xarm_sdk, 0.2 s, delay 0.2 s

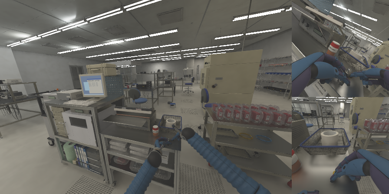R 910 86 17, 20 61 -77, 93 -38 -5, 7, tips 16 23 145, 15 54 143, 6 36 80, -9 31 71. L 835 121 33, 75 -60 -26, -63 -78 -2, 22, tips 15 -22 144, 24 -59 142, 7 -59 142, -9 -31 70. Camera 151 33 581, 91 35 -24, 34 -94 -5
right.set_servo_cartesian([909.5, 85.9, 16.6, -175.9, -39.7, 65.3])
right.set_gripper_position(51)
right.move_thumb(16.1, 22.7, 144.6)
right.move_index(15.4, 53.8, 143.4)
right.move_middle(6.0, 35.6, 79.8)
right.move_ring(-8.5, 31.4, 70.9)
left.set_servo_cartesian([835.3, 120.7, 33.5, -174.6, -74.8, -44.3])
left.set_gripper_position(160)
left.move_thumb(14.6, -22.4, 144.4)
left.move_index(23.5, -59.4, 142.3)
left.move_middle(6.6, -59.1, 142.4)
left.move_ring(-8.5, -31.4, 69.9)

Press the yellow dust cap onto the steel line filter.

right.set_servo_cartesian([909.5, 86.0, 16.2, -175.9, -39.7, 65.3])
right.set_gripper_position(0)
right.move_thumb(15.0, 32.0, 144.5)
right.move_index(15.4, 47.4, 139.2)
right.move_middle(7.0, 35.6, 75.8)
right.move_ring(-8.6, 31.9, 64.8)
left.set_gripper_position(44)
left.move_thumb(14.8, -32.3, 144.4)
left.move_index(22.8, -53.6, 140.8)
left.move_middle(6.1, -56.9, 141.2)
left.move_ring(-8.5, -32.0, 64.1)
